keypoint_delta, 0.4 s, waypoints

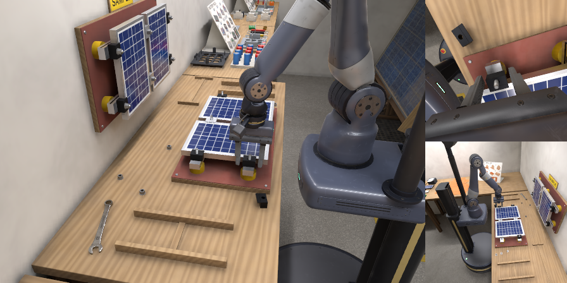R 104 532 774, -1 100 -1, -98 -1 19, 50. Base. Camera 604, 0 52 86, 100 -1 0

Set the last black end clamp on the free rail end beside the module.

R502494492503501510500501491 B500500500
